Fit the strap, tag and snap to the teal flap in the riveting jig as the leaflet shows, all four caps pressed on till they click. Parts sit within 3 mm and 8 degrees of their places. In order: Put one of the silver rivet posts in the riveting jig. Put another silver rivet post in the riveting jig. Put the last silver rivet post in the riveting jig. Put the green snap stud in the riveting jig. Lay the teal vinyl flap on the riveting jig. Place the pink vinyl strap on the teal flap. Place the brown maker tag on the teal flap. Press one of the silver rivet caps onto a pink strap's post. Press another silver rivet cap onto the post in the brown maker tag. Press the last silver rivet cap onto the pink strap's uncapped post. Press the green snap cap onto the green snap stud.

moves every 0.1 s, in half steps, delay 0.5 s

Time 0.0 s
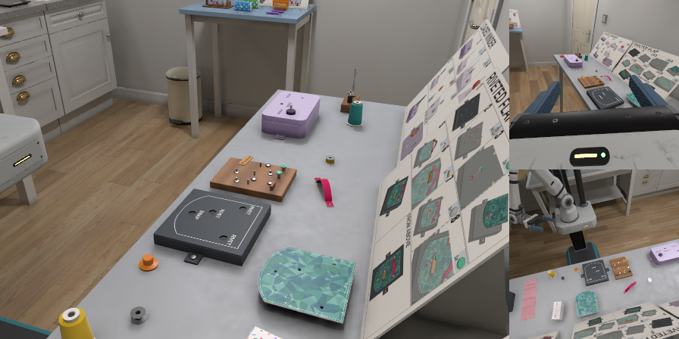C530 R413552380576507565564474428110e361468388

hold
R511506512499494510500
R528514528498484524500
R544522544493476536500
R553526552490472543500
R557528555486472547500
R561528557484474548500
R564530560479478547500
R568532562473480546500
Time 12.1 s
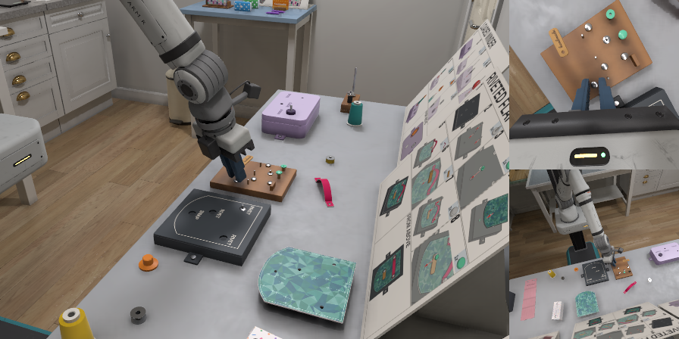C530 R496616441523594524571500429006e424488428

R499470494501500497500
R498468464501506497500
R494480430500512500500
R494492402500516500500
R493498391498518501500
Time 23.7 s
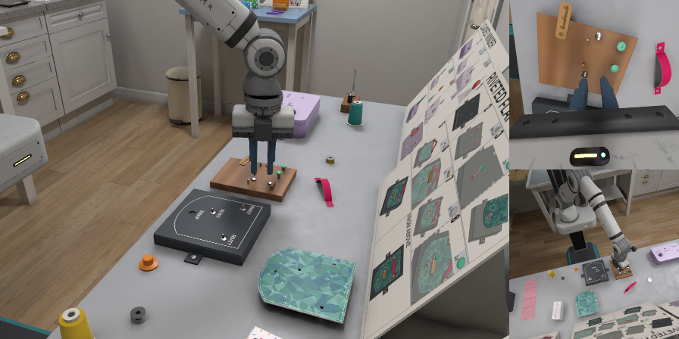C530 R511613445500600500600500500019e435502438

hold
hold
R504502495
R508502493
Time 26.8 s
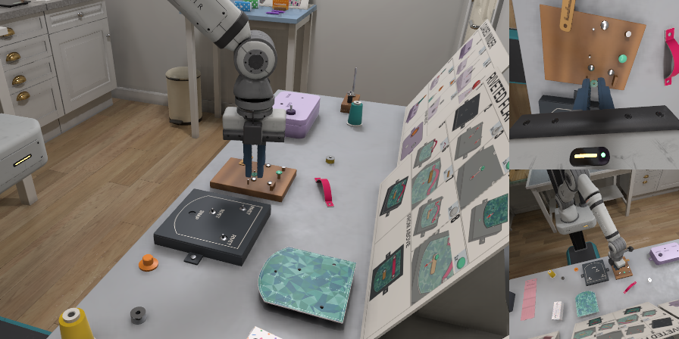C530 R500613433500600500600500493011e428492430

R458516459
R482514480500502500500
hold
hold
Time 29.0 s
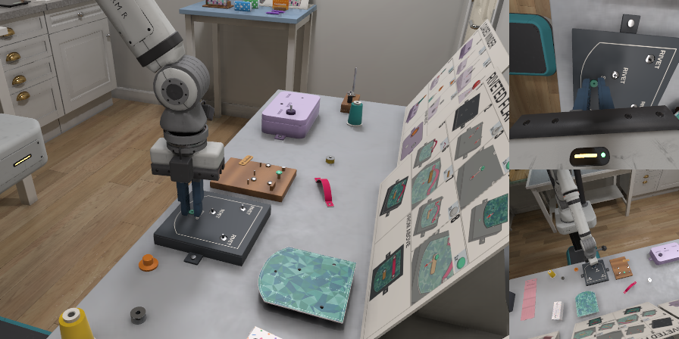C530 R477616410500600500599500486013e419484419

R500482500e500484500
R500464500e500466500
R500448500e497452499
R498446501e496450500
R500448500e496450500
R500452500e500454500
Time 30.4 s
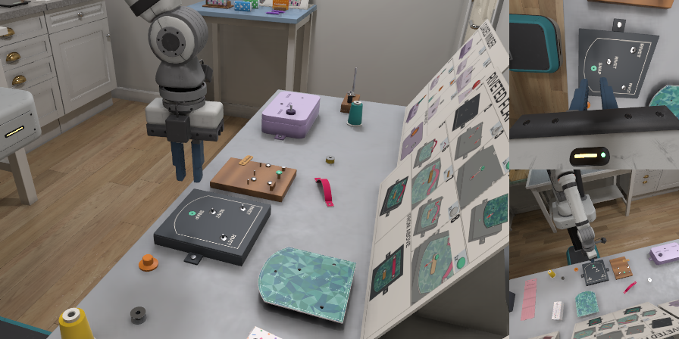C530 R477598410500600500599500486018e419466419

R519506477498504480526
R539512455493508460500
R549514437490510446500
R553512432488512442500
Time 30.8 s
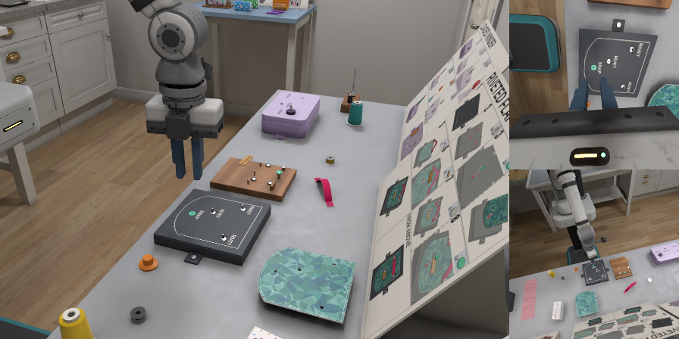C530 R477598410500600500599500486018e419466419

R556512429486512439500
R555512427484512440500
R555512427484510440500
R553510428482510441500
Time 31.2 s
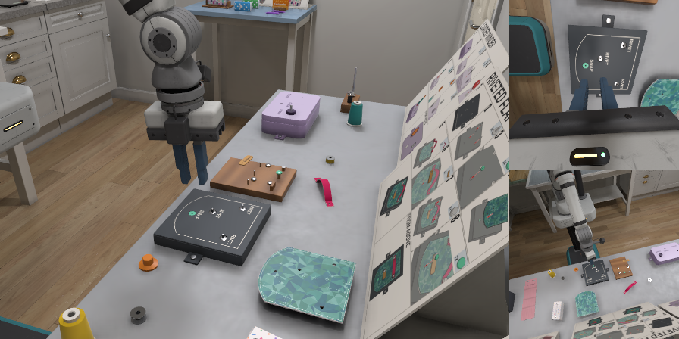C530 R482599405517599497597483483027e419465416

R553514432483508447500
R549518441486508455500
R545526458489506469500
R536528475493502483500
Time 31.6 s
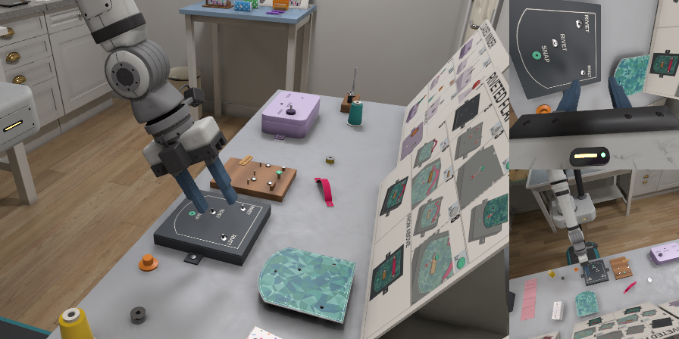C530 R493602391554583486581445479044e423470409

R523518487
R509506495
R500500500
hold
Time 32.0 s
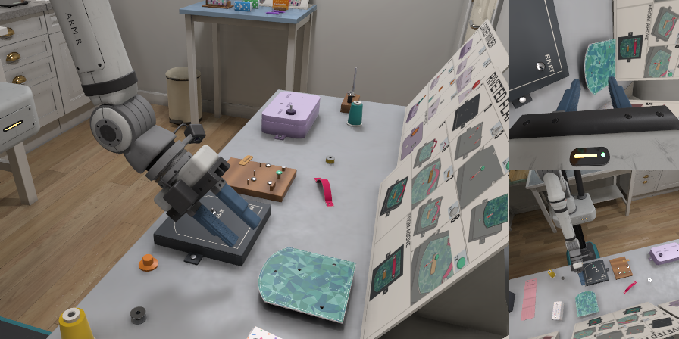C530 R504605379577559476556419482044e432483402

hold
R500518500
R501534502
R511534498
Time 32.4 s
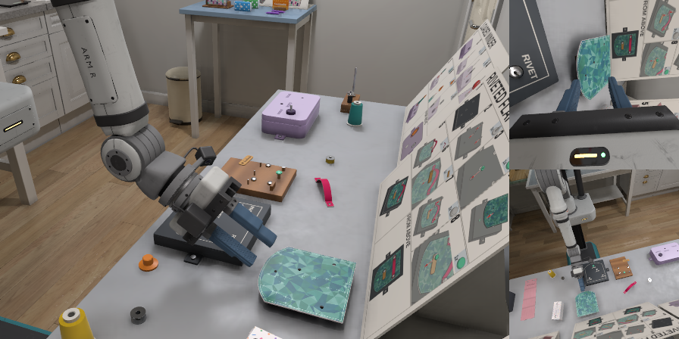C530 R508609377579555475553417484044e434487401

R522518494497500499500
R526506492
R526502492
R518502494
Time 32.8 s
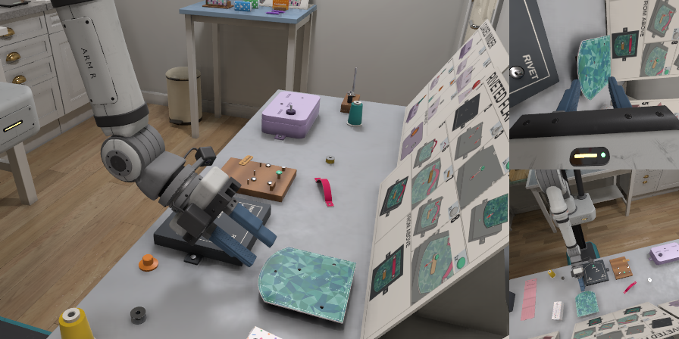C530 R508611377579555474553417484044e436490401

R505500497
hold
R500498500500500500460
R500500500500500500460
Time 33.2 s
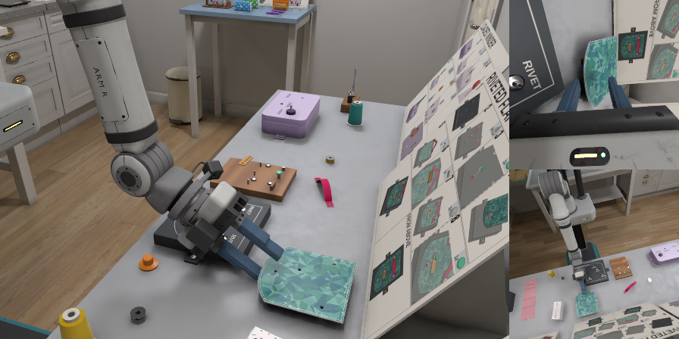C530 R512615376580555474552416485044e438494401

R500500500500500500460
hold
R500498500500500500465
hold
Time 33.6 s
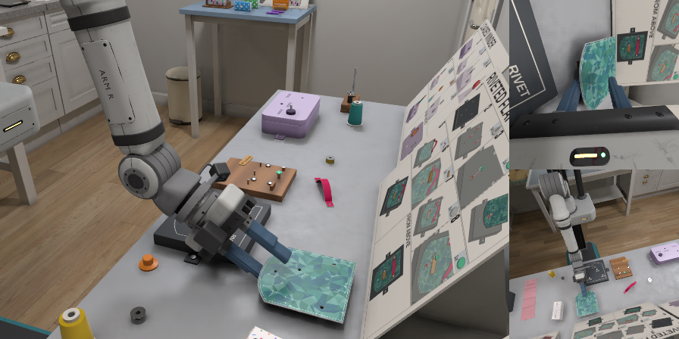C530 R513615375580555474552416485044e438494401

hold
hold
hold
hold
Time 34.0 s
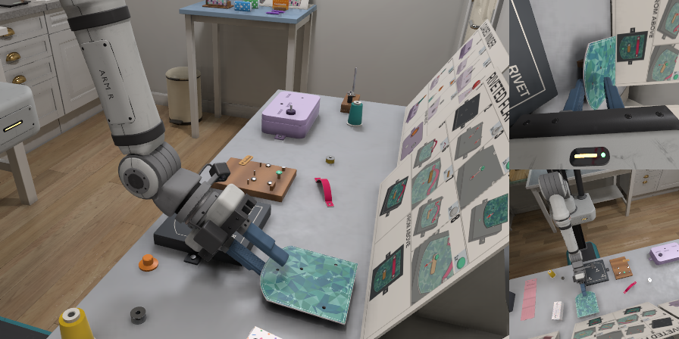C530 R513615375579555474553416485021e438494401

hold
R497490502
R495470503502500503500
R490452506501500497500
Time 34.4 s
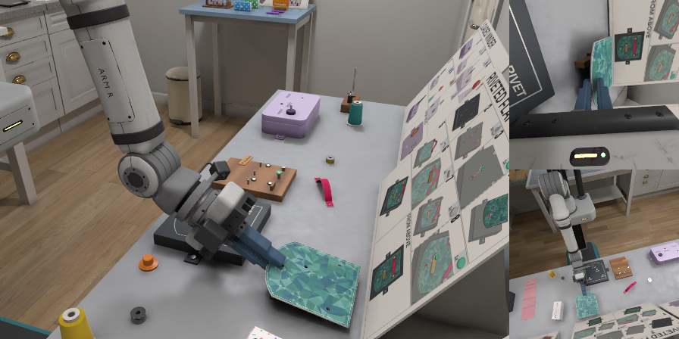C530 R514614375580553474551415485008e438494401

R479440512497500490500
R465428523494500482500
R452420537491498477500
R437440555492498479500
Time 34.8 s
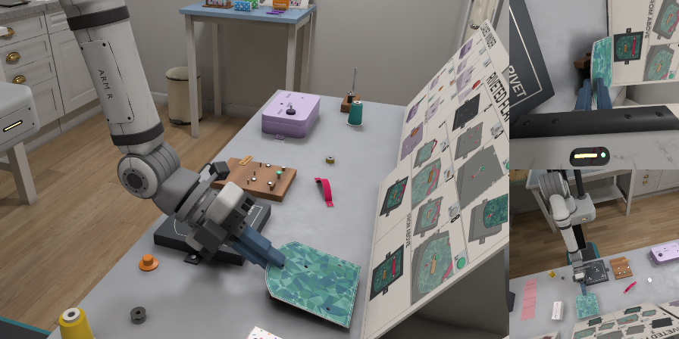C530 R514612375581553473550415485006e437492401

R428472571495500484500
R425496578497500490500
R424504581498500492500
R427510577499500494500
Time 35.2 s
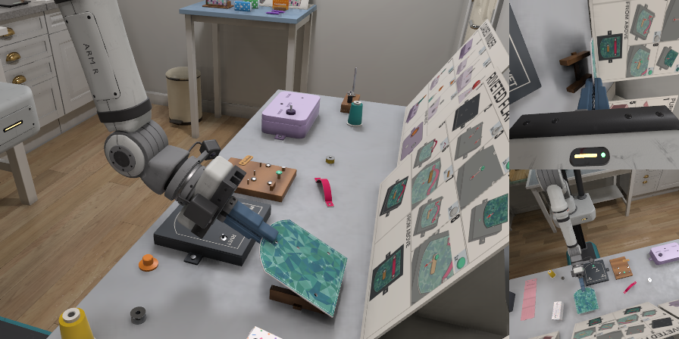C530 R509599378586544472542410487002e432483404

R433516571499500494500
R444526560497500495500
R455534547497500495500
R465538536
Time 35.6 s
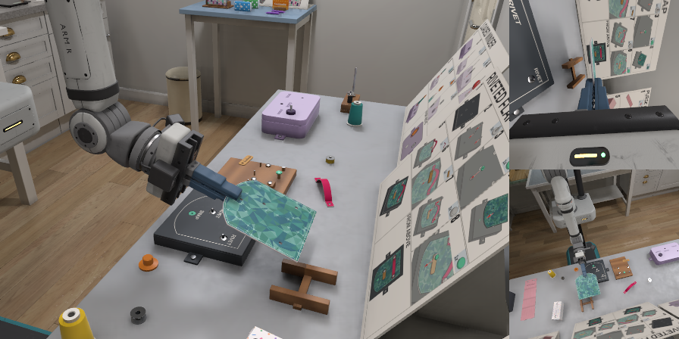C530 R495593392590534472533406491001e432481413

R473534529500500496500
R483522519
R492508507499500498500
hold
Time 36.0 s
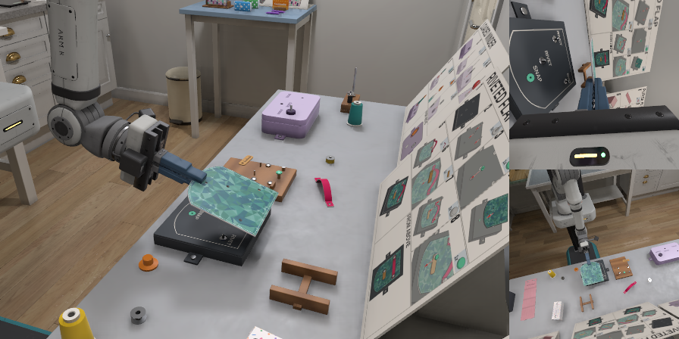C530 R482597406591530471529405492001e439488423

hold
hold
R499522503498500492500
R499540505495500487500
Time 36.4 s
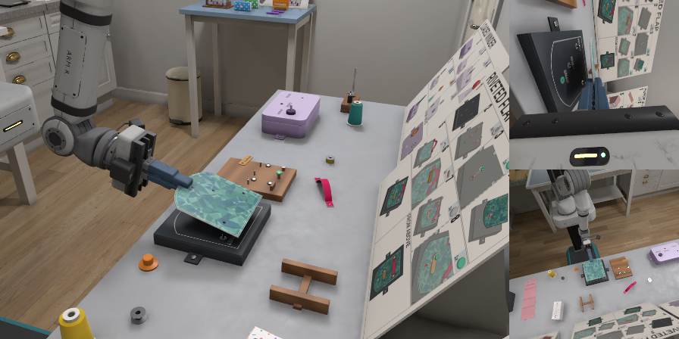C530 R477603411592528471527404492001e443495428

R499546505496500489500
R500530504496502493521
R497516502
R498506501499500498500
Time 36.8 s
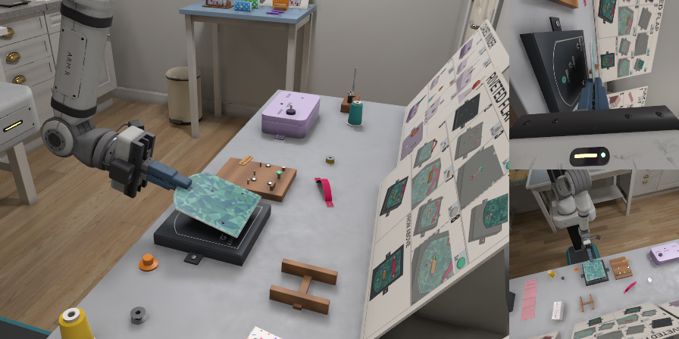C530 R477603411592528471527404492001e444497428

hold
hold
hold
hold
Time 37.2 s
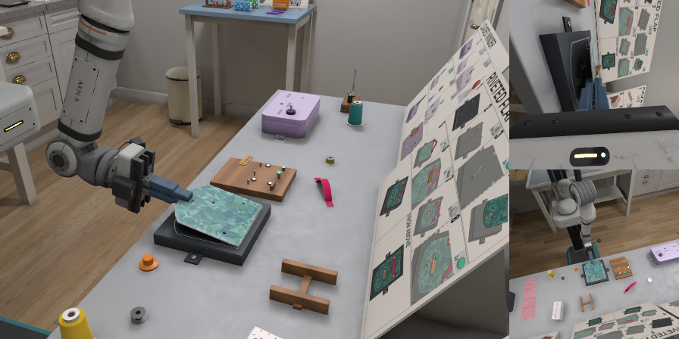C530 R477610411593520470520402495001e449509430

hold
R481500507
R466496513
R462486515
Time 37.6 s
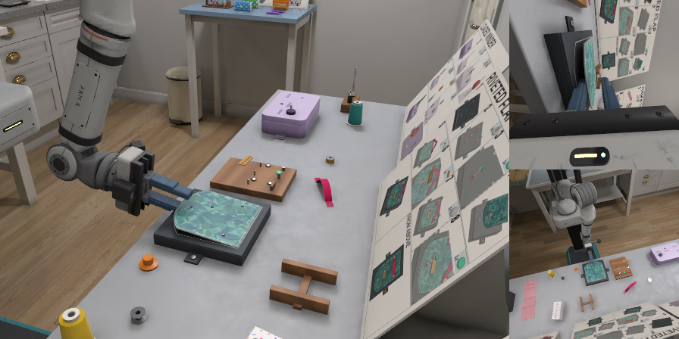C530 R476611411593520470519402495022e449510430

R473476509
R486480504
hold
hold
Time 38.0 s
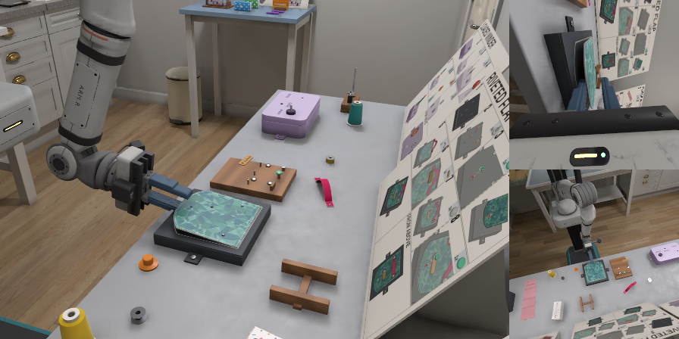C530 R474611412593520470519402495022e449511432

hold
R500474500506502515500
R500448500511504531500
R512430505516506539500
